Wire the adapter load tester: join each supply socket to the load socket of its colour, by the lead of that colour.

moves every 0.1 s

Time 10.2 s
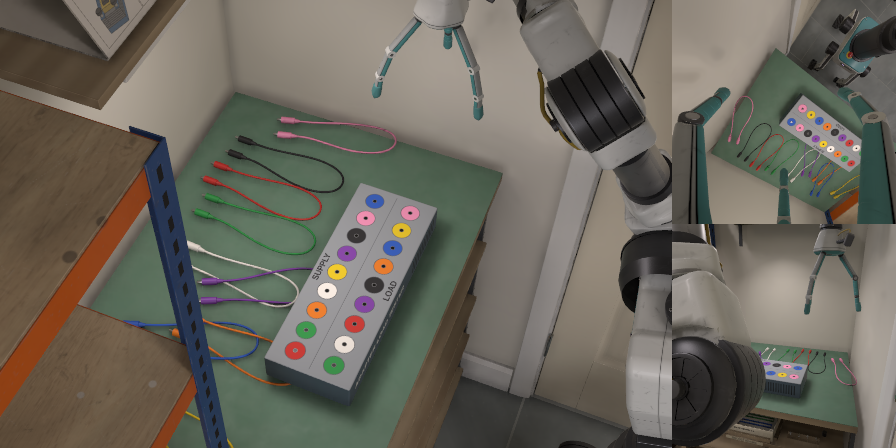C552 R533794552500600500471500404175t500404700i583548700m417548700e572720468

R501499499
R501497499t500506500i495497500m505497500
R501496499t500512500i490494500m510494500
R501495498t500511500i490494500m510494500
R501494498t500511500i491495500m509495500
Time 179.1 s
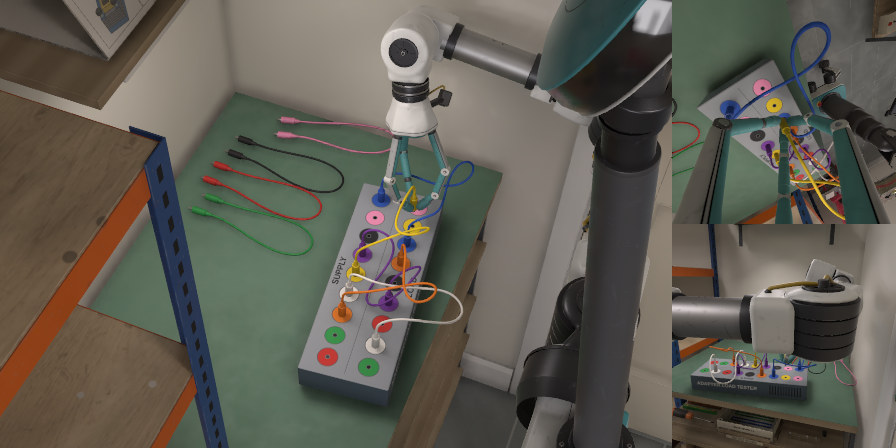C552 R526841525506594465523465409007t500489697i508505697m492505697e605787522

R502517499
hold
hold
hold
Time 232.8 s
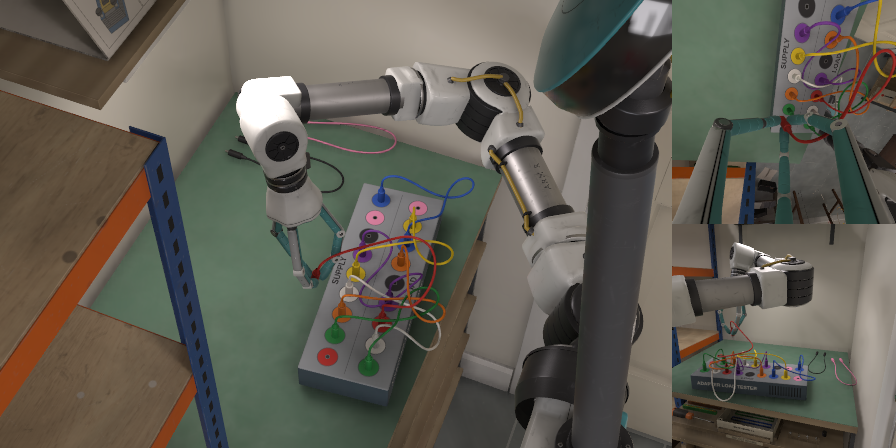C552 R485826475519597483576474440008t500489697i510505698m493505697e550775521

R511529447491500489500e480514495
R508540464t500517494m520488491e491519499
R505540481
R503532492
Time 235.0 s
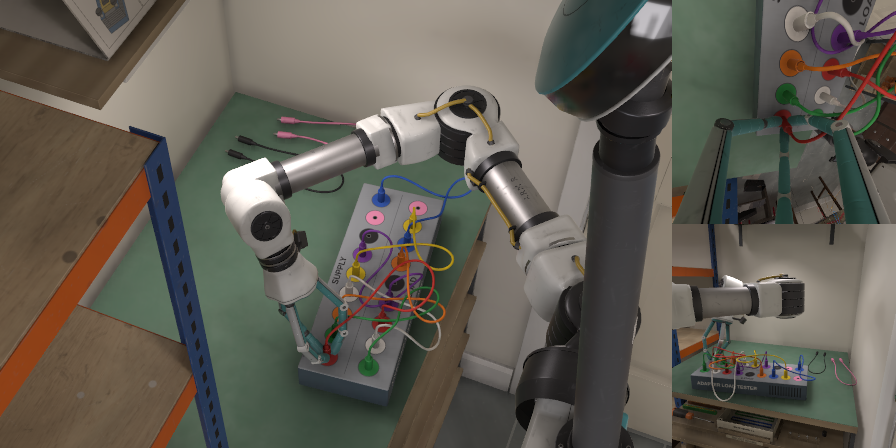C552 R488851459532592477571461442007t500490697i509507698m493505697e542786519

R501498499503500504500t500498501i499498499m499500500
R503497498506500509500t500492502i506502501m493503502
R504495497509500513500t500491502i506502501m492504502
R506490495513500518500t500494501i506502502m493504502
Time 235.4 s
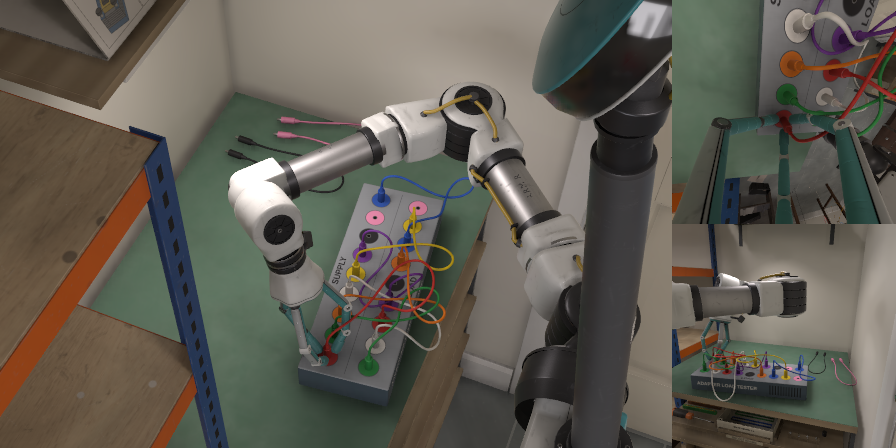C552 R488851459524596483574470440020t500483699i514508699m486508699e545784520

R507486494515500521500t500499500i503501501m497501501
R506482494514500518500i501500500
R505482495510501513500m501500500
R502487497i499500500
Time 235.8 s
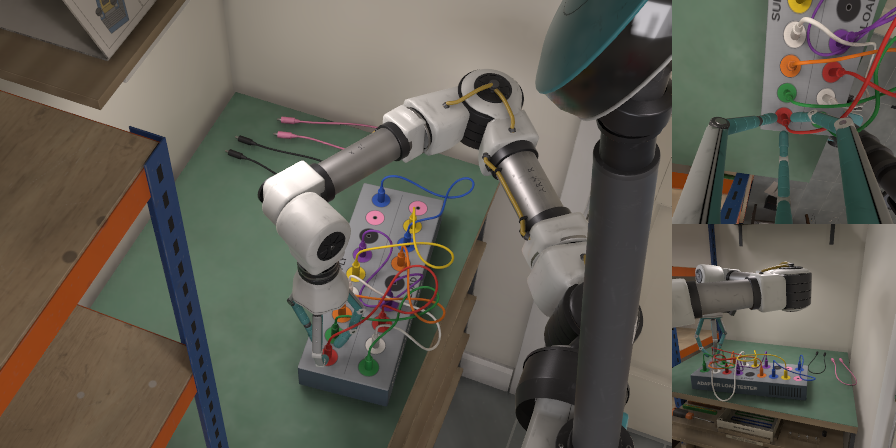C552 R488846459502600498578497437025t500481699i516509699m484509700e550779522

R501493498502500503500
Ri500501500e505496501
R501498499500500500500
hold
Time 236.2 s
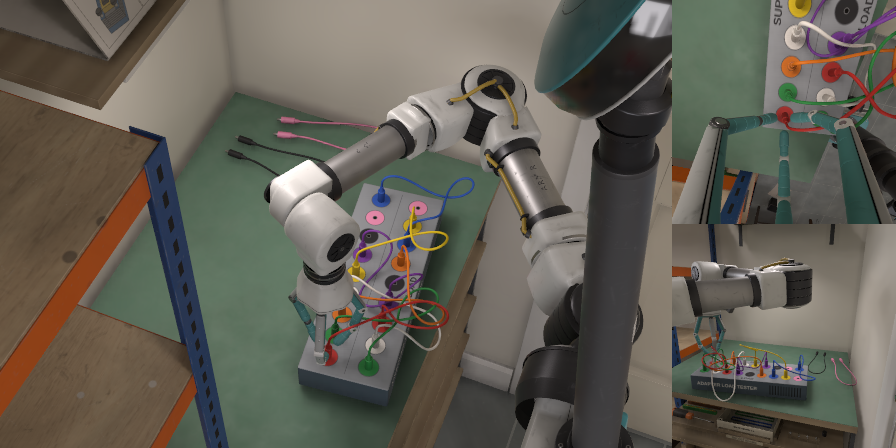C552 R488844459500600500578500437024t500482699i516509699m484510700e551777522

hold
hold
hold
hold
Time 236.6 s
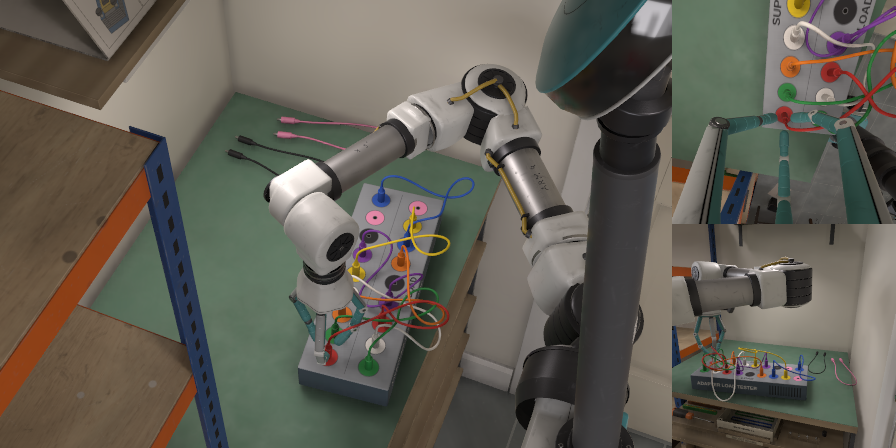C552 R489845459500600500577500437024t500482699i516509699m484510700e551777522

hold
R502498500t500504500i496498500m504497500
R503497500t500505500m505497500
Rt500505500i496498500m505497500
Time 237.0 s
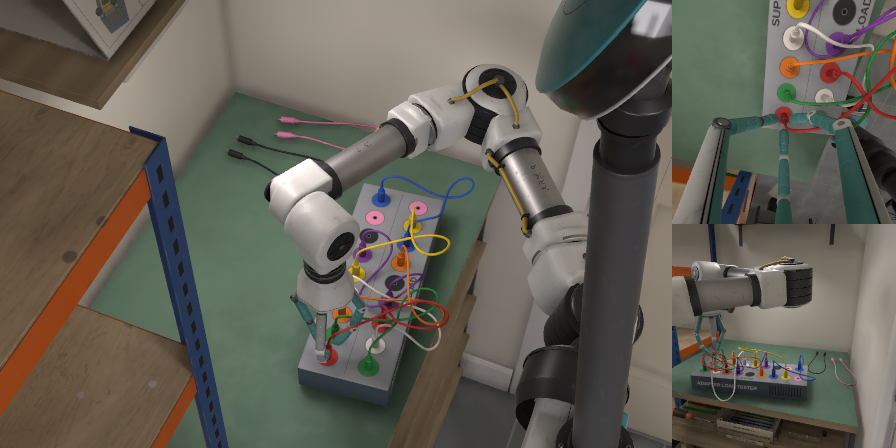C552 R489844459500600500577500437017t500485699i513508699m487507700e551777522

Rt500505500i496498500m505497500
Rt500505500i496498500m505497500
Rt500505500i496498500m505497500
Rt500505500i496498500m505497499
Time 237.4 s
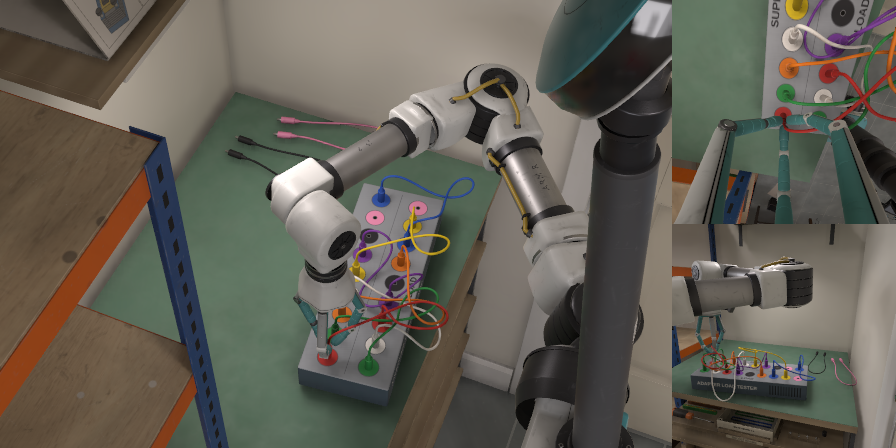C552 R489844459500600500577500437005t500492699i509505699m493504700e551777522

Rt500505500i496498500m501499499
Rt500499500i496497500
Rt500504498i495497498m507496497
R500499499t500509496i490494495m512493495
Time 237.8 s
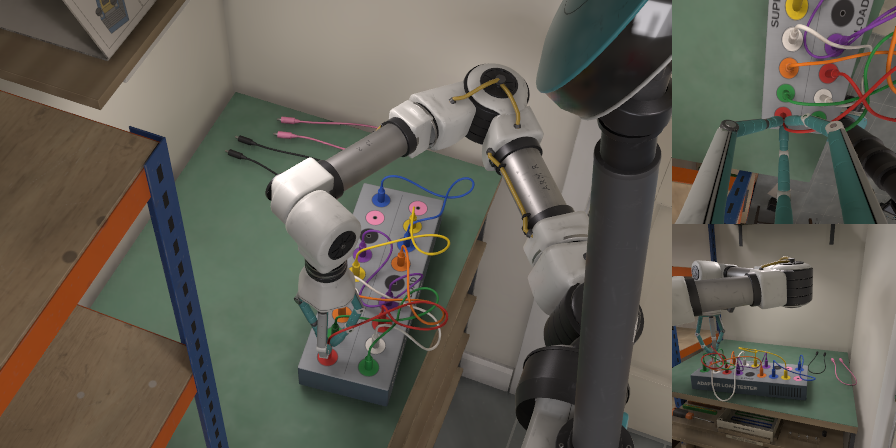C552 R489844459500600500577500437003t500492700i507504700m493504700e551777522

Ri490494495m513493495
R499501500
R498504500
R498507500
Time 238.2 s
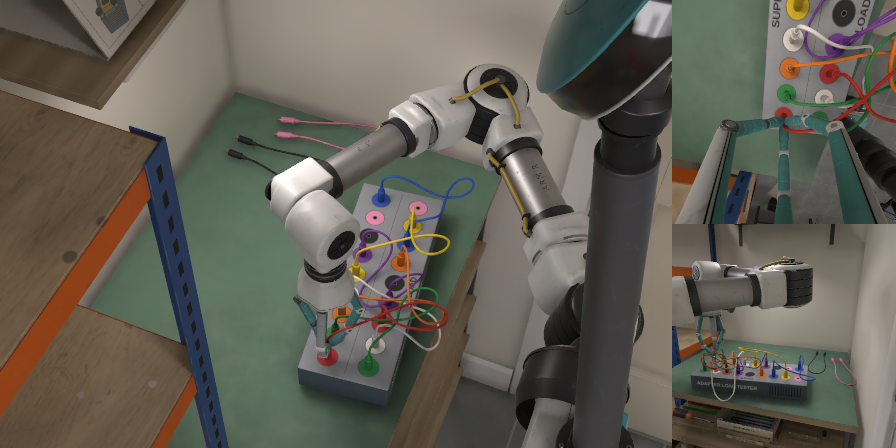C552 R489844460500600500577500437002t500493699i506504699m494503699e551777522

R498511499t500510497i489493495m514492495
R499515499t500511496i487493494m515491494
R500517499t500512496i486492494m516491494
R500517500
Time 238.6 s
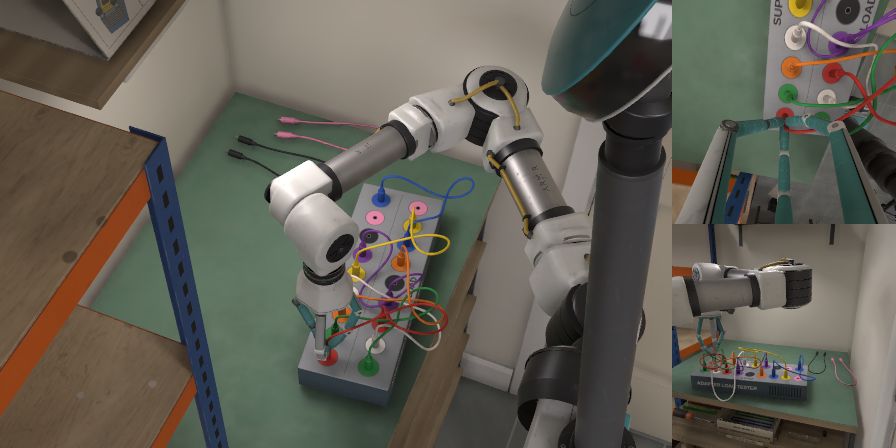C552 R488846459500600500577500437002t500494698i506505699m494504699e551778522

hold
R500515500
hold
hold
R500505500t500508497i488492496m514492495
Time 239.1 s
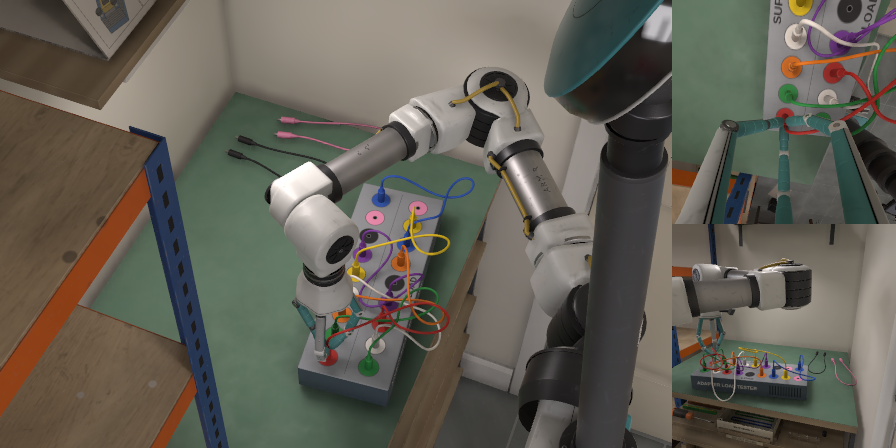C552 R488846459500600500577500437002t500495698i507505698m494504699e551778522

R500496500t500500499i496497499m504497498
R500485500t500490501i506502501m493504500
R501473500t500487501i510504501m490506500
R499457502t500489501i510505501m490506501
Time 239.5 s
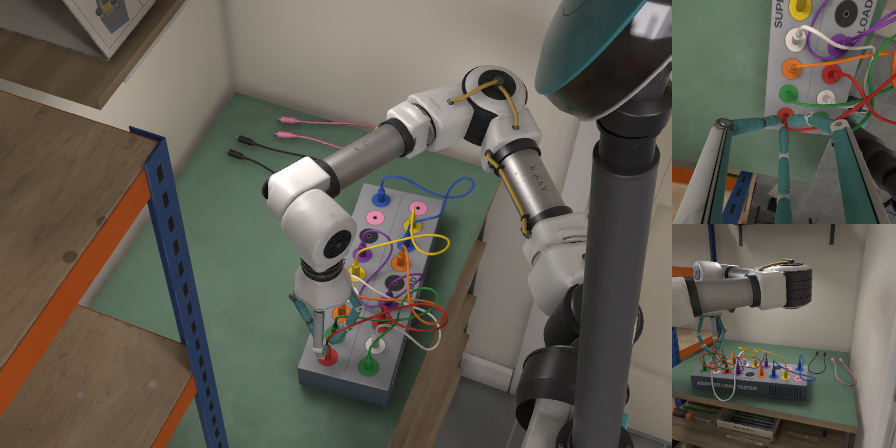C552 R488843460500600500577500437016t500485699i512507699m488507699e551777522

R496448507i505503501m495503501
R486449524i501501500e506482499
R477458542501498501500e511487501
R469474557501496502500
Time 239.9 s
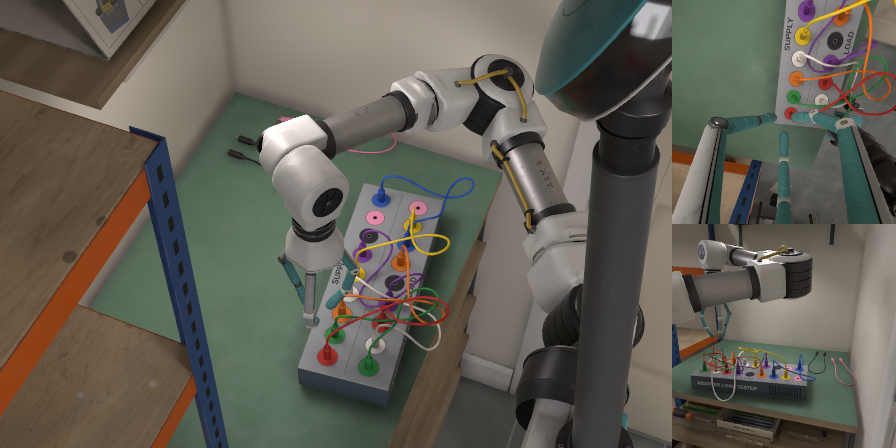C552 R484826467500600500578500437027t500480699i517510699m483510700e552771521

R465488565502495504500
R464497567502493505500
R463499568503492506500
R464499568504491506500
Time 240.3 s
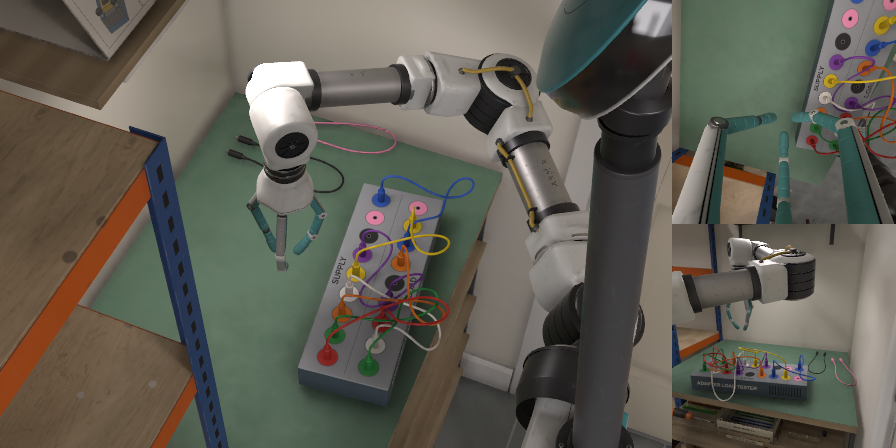C552 R471823491495600501582504443027t500480699i517510699m483510700e554772522

R464499568505491506500
R464499568505491506500e493500498
R463500568505491507500
R463504567505491507500
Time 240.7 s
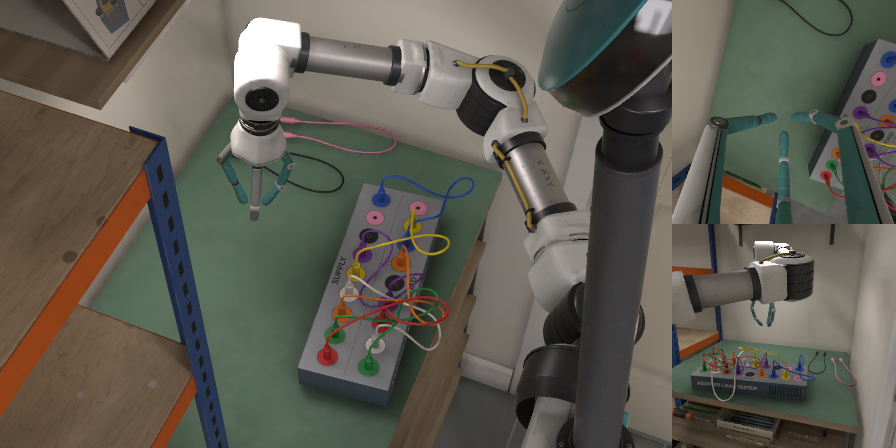C552 R457823515488599504587512453027t500480699i517510699m483510700e552772521

R464511565505492507500
R466526560504492506500
R470539553504493505500
R477548543504495504500
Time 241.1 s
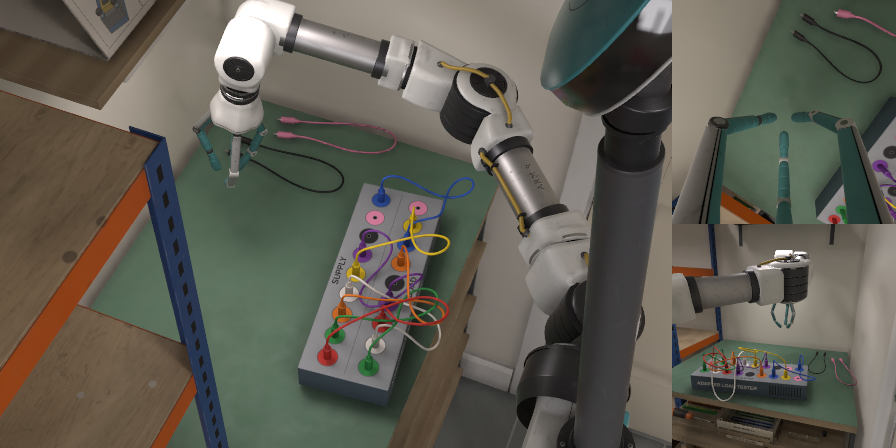C552 R445831537482598506591519462027t500480699i517510699m483510700e546776520

R482549533503497503500
R487541522
R491530514
R495517507
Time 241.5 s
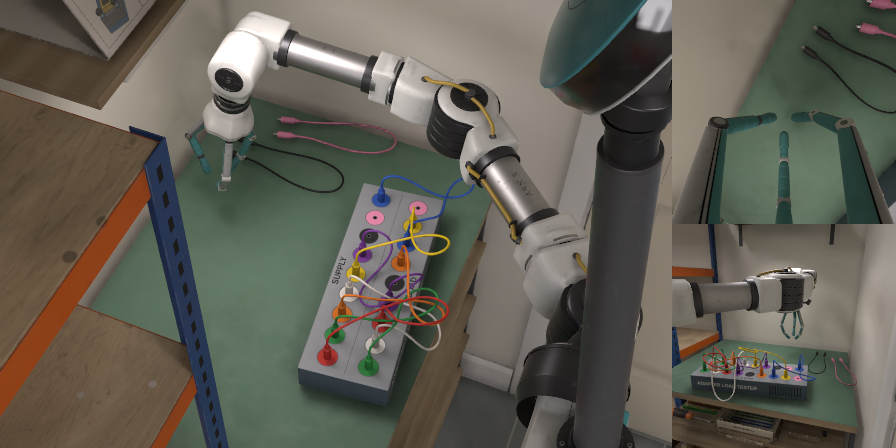C552 R439846547480598507591522465027t500480699i517510699m483510700e541782518

hold
hold
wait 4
R501498498
hold
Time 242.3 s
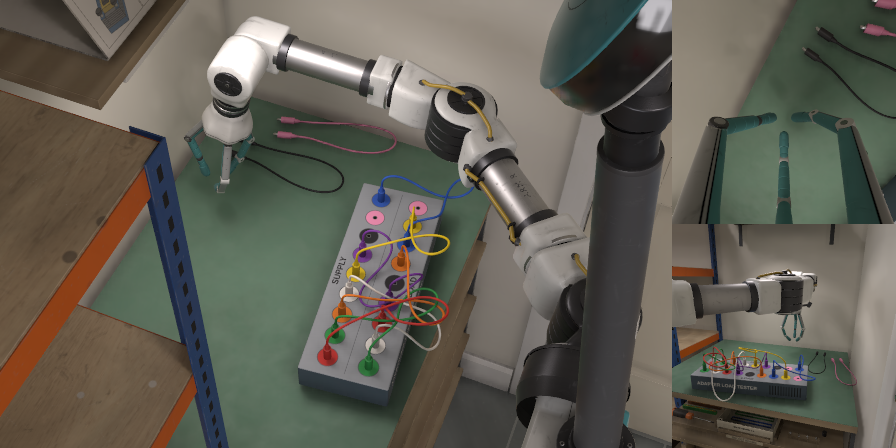C552 R439848548479597508591522465027t500480699i517510699m483510700e541783518

hold
B500496500
B499484500
B497469500
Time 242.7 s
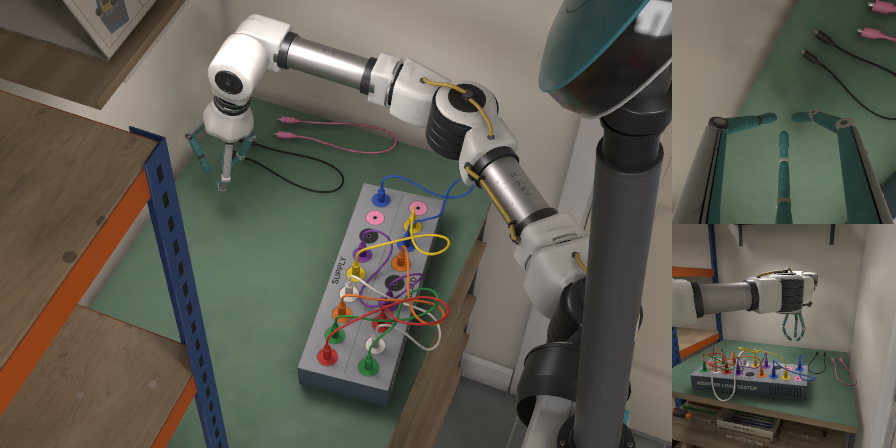C552 R440847550479597509591522465027t500480699i517510699m483510700e542783520

B496457501
B495453501
B496459500
B497474500
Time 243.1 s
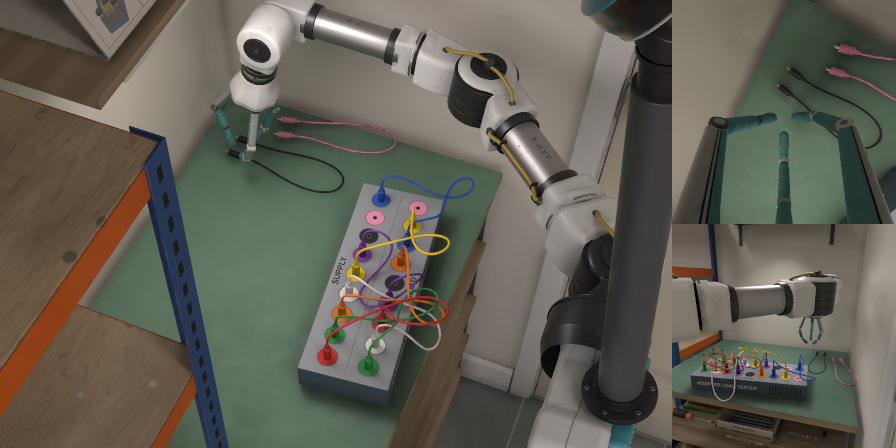C552 R450849570479597507591522465027t500480699i517510699m483510700e551783536

hold
hold
hold
hold
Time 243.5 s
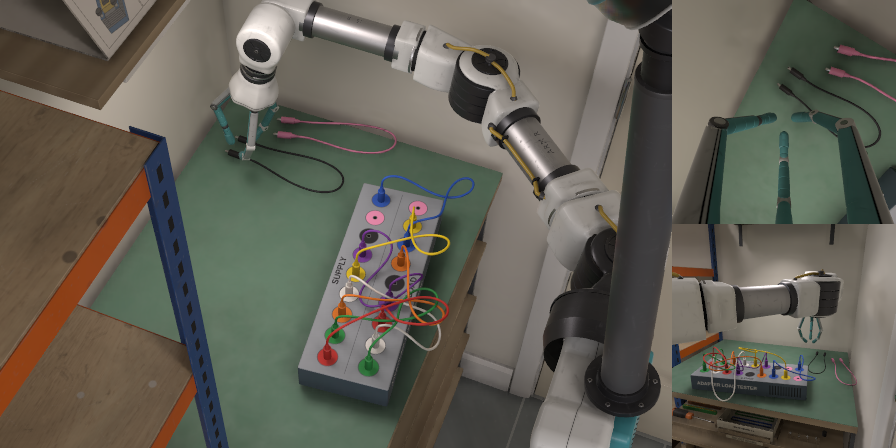C552 R449847566479597508591523465027t500480699i517510699m483510700e551782538

hold
hold
hold
hold
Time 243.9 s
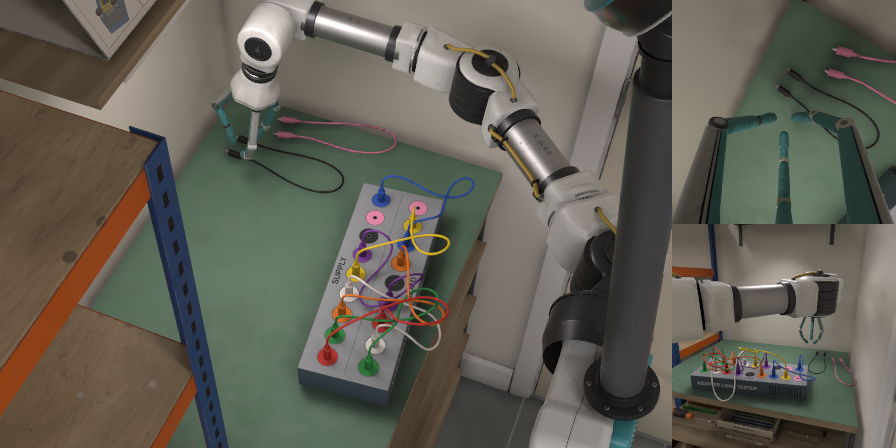C552 R450848568479597508591522465027t500480699i517510699m483510700e551783538

hold
hold
R499504503 B500500500
R497511510
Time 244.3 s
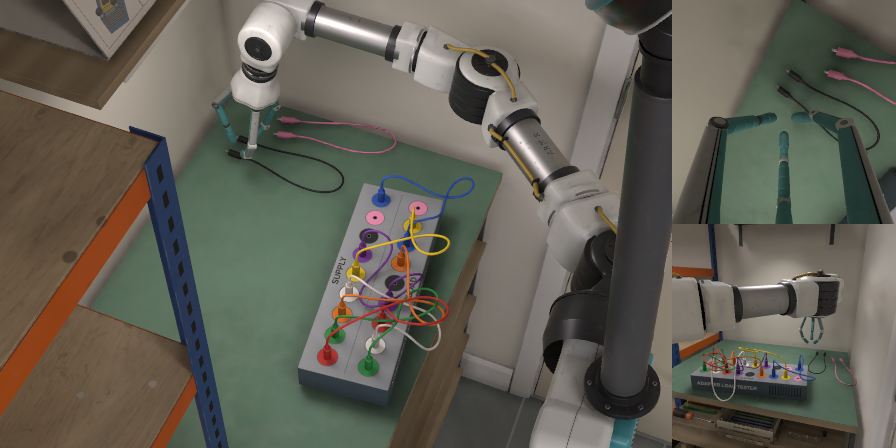C552 R449849569479597508591522465027t500480699i517510699m483510700e551783538

R495519517
R494521520
R495519518
R496514514501500501500
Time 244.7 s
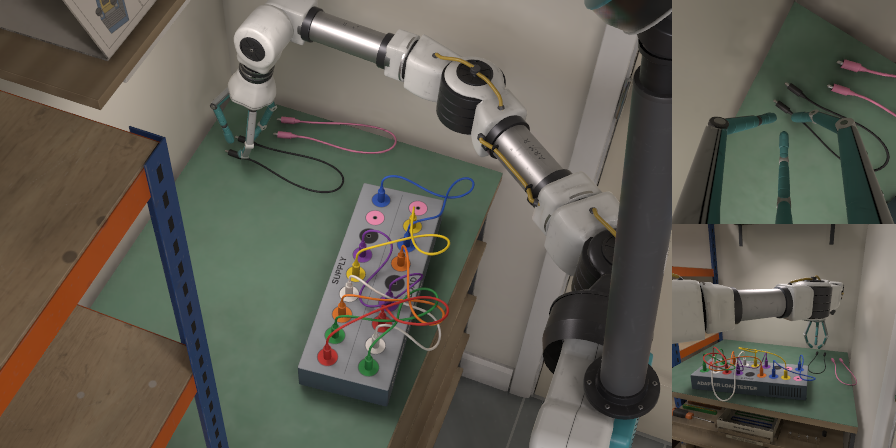C552 R447856576479598507591522465027t500480699i517510699m483510700e546786536

R498507508
hold
hold
hold
hold
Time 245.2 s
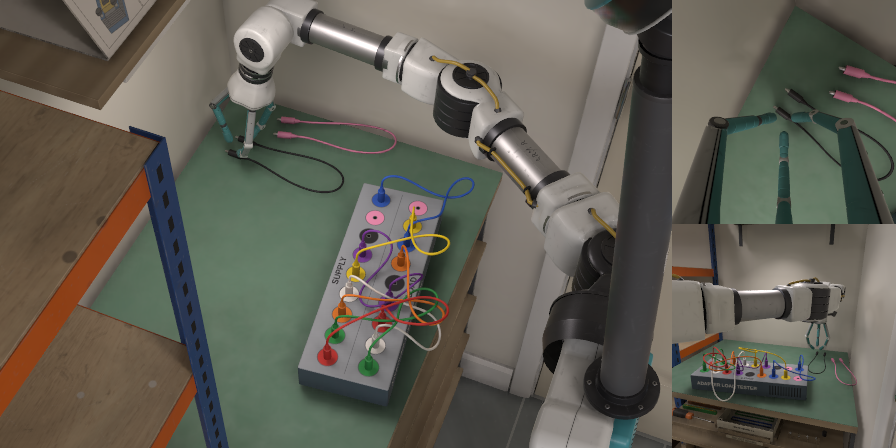C552 R446858578478597508591523465027t500480699i517510699m483510700e545788535

R499512499500505500500
R497524499500508500500
R497528499500508500500
R498521500
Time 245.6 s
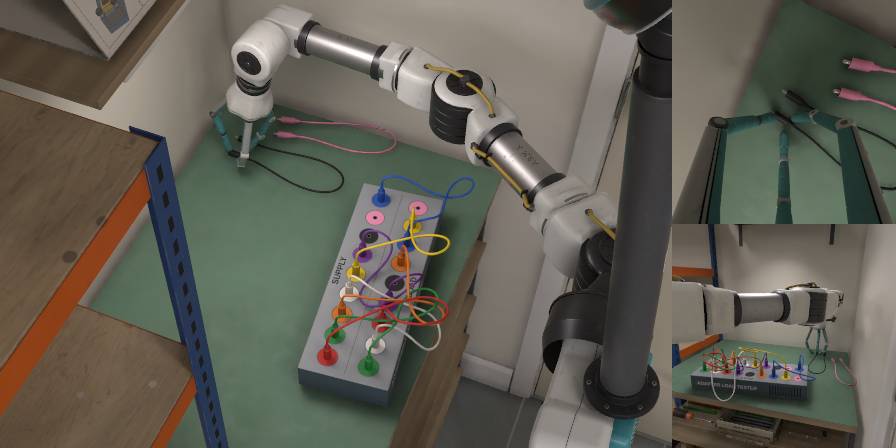C552 R445866578479597509588523458027t500480699i517510699m483510700e543790534

R498510500
R497505500501500501500
R496505500501500501500
R498504500502500502500
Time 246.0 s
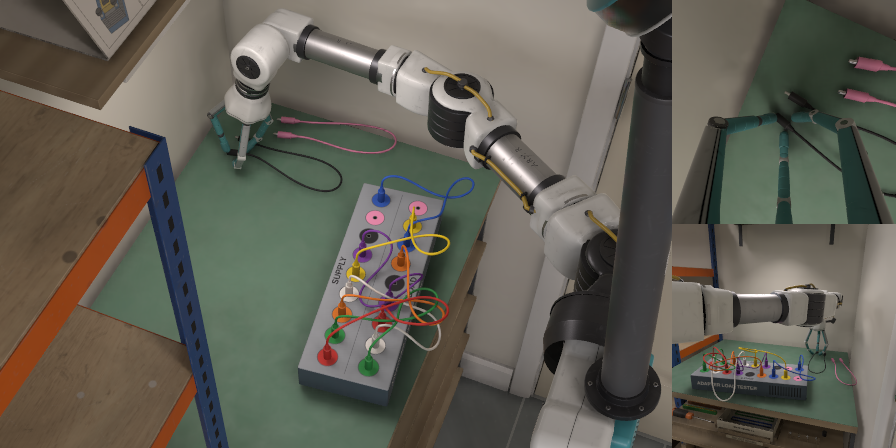C552 R444867578477597511587525458027t500481699i517510699m483510699e542792534

R501504500502500502500t500499502
R502504500502500504500t500498501i498499500m502498500
R501504500503500506500t500502499i497498499m504498499
R500504501504500508500t500506498i492495498m508495498
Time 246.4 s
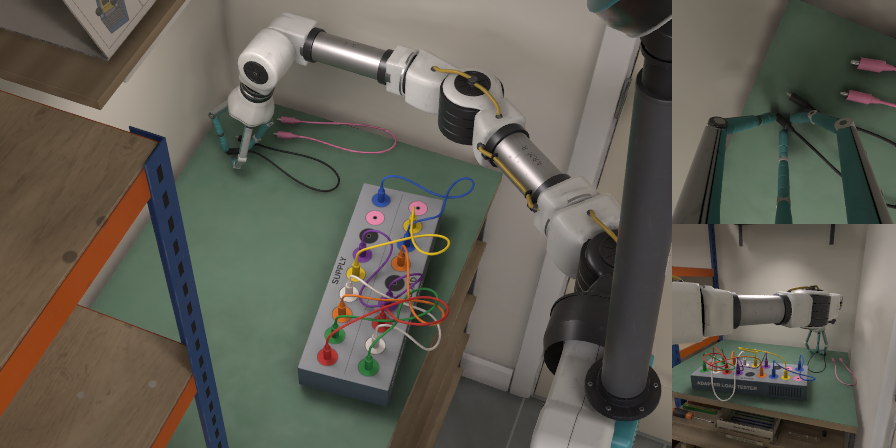C552 R443867579472595514586531459022t500481699i514508698m486507698e546792536

R499504500505500510500t500506498i493496498m507497498
R499503500505500511500t500505499i495497499m505498499
R500502500505500510500
R500501499505499509500t500504500i496497500m504497499
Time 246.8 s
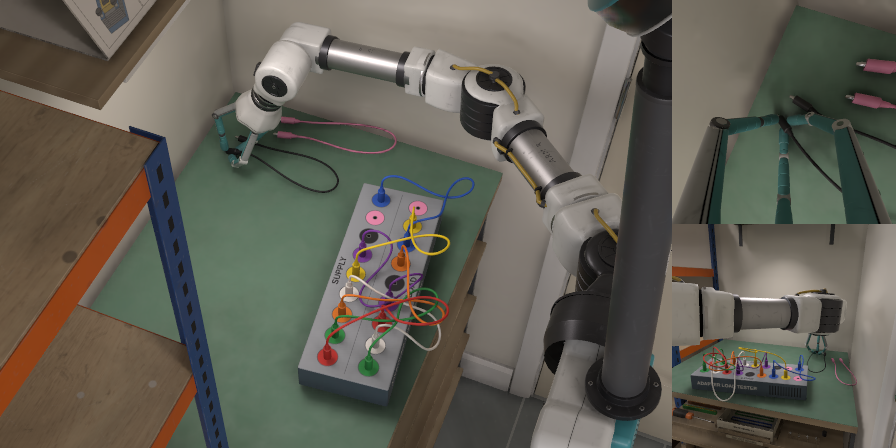C552 R442867580460590519581544461012t500485698i510506697m491505697e555794540

R500497499504499507500t500506499i494496499m506497498
R501492498502499505500t500508498i493495498m508496497
R501483498501500503500t500509498i491494497m510495497
R501475498t500508498i489493496m510495497
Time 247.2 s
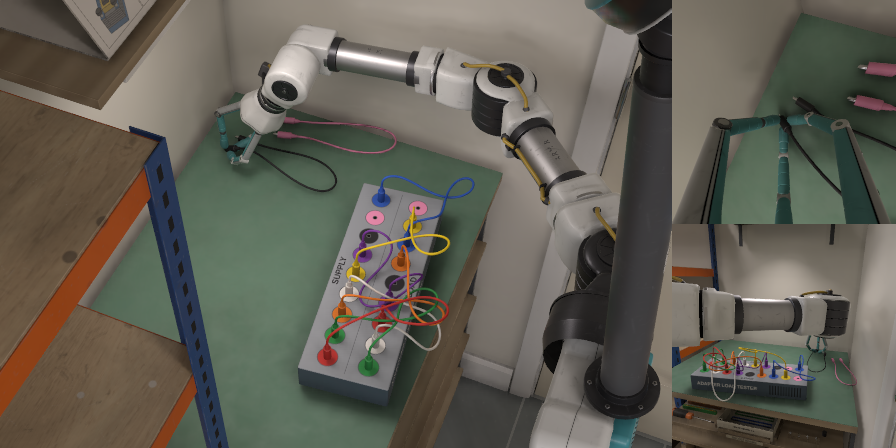C552 R442864580455587521578550462010t500487698i510506698m492504697e561794542

R501477498
hold
hold
Rm510496496
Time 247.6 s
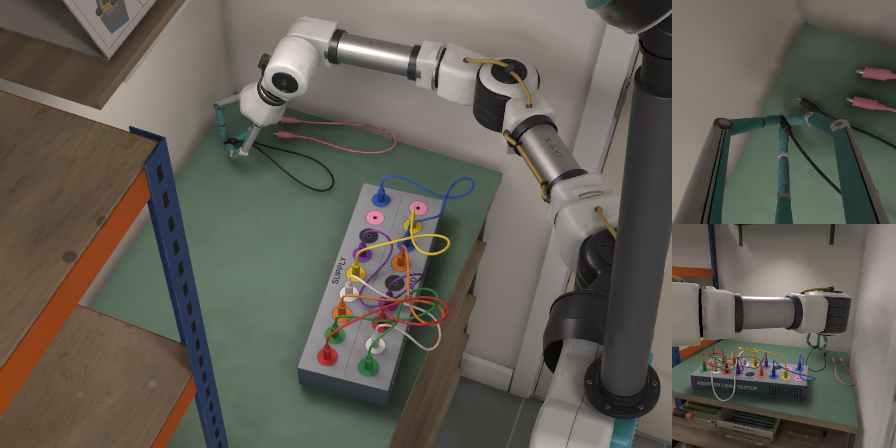C552 R442860580455587522578550463009t500487698i510506698m492504698e561792542

hold
B500501500
B500510500
B500525501
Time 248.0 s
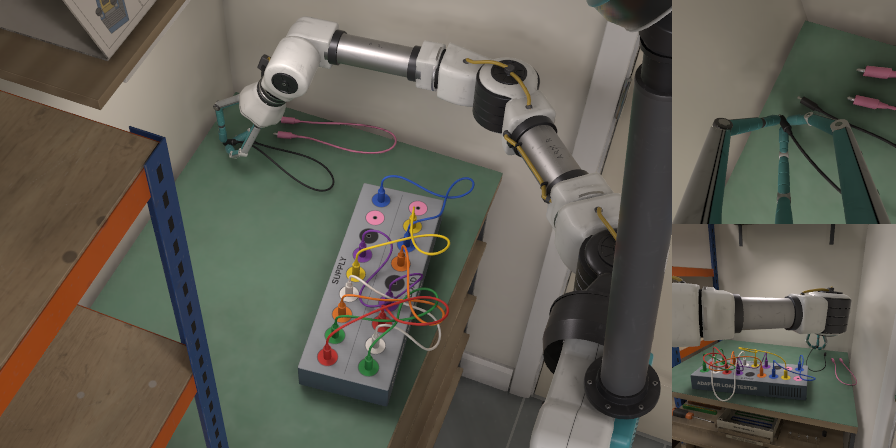C552 R441861579455587521578550462009t500487698i510506698m492504698e561792541

B501539501
B501544501
B501539500
B500523500
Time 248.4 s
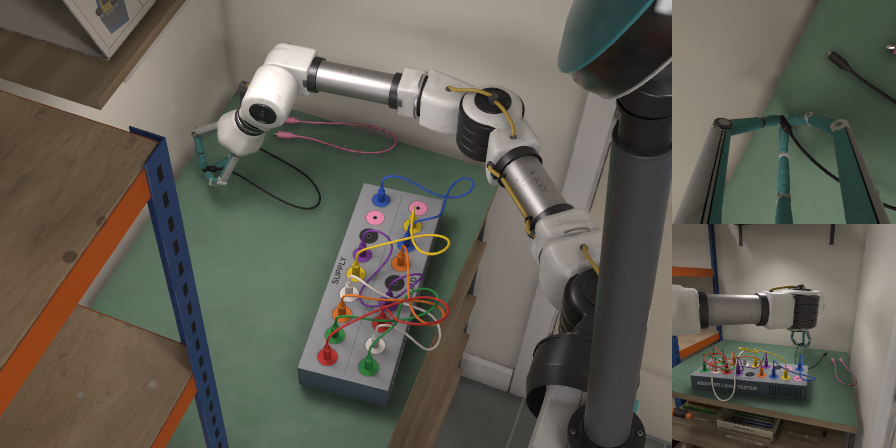C552 R432859560455587522579550463009t500487698i510506698m492504698e553791525

R504501504
hold
Ri488494495m511497496
hold
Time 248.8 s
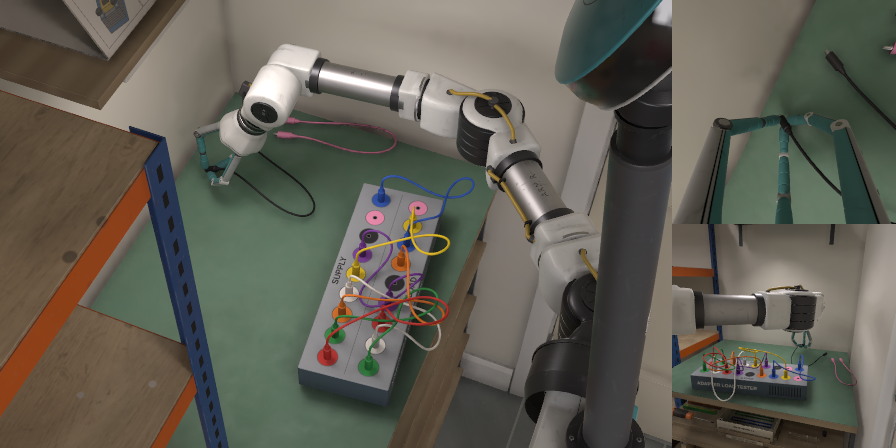C552 R434860563455587521578550462009t500487698i510506698m492505698e554792524

hold
hold
R500496496 B500500500
R505494495t500511496i482490492m517493493
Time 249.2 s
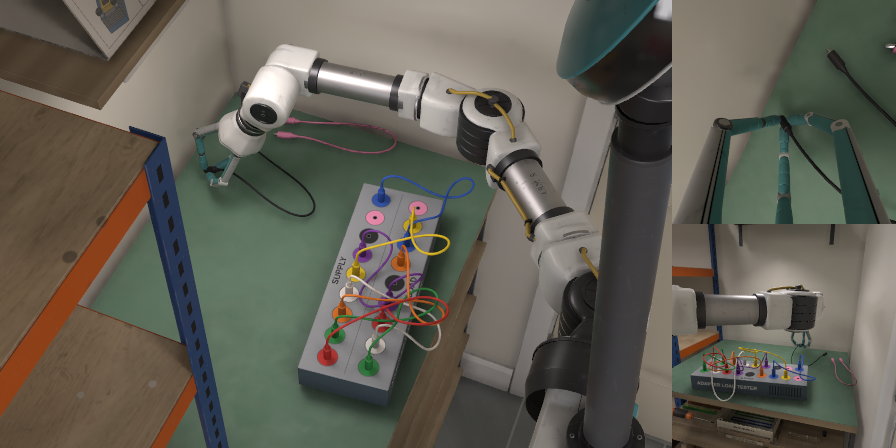C552 R434860562455587522578550463009t500488698i510506698m492505698e553792524

R515488492t500515494i477487489m522490490
R528478484497501499500t500515494
R540464475493504497500i476487489
R549455469487507493500m522490490
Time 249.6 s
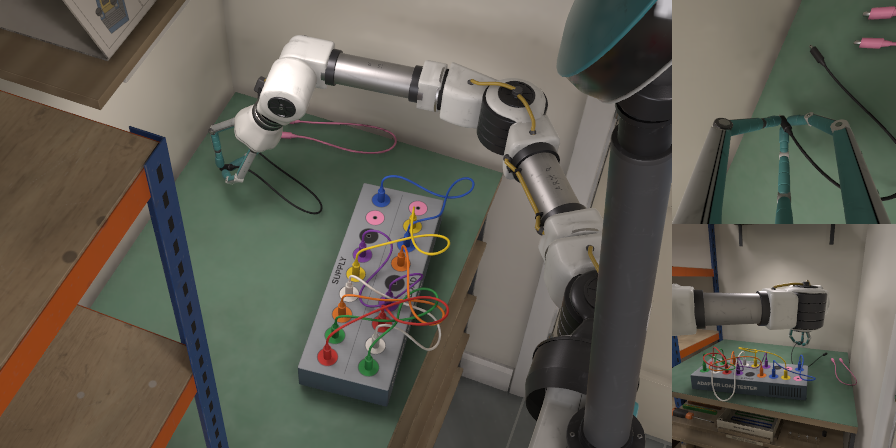C552 R444852557457588519578547458008t500489697i509506698m493505697e562789527

R552452467481511489500
R553452467477514485500i476486488
R552452467474517482500
R554453467473518480500
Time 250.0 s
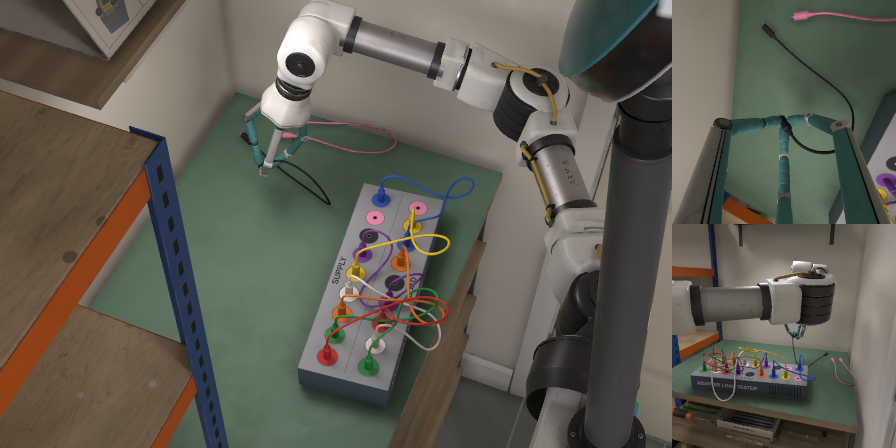C552 R463837545474597500574520436008t500489697i509506698m493504697e568783528

R556457466473519478500
R559465465475518477500t500513495m523491489e499489500
R561476463477518476500e506495501
R563488461479516476500e518502501
